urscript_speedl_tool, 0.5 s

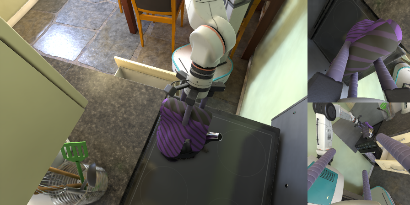R -110 439 1005, 28 7 -96, -95 -14 -28, 116. L 54 532 202, -20 89 -41, -61 22 76, 57. Camera 1633, -10 90 43, 99 11 0

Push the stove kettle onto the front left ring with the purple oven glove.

speedl(in_tool([0.000, -0.001, -0.001, 0.00, 0.00, 0.00]), a=5) # right
rq_move(0) # right
speedl(in_tool([-0.056, -0.115, -0.034, 0.01, -0.01, 0.01]), a=5) # left
rq_move(155) # left
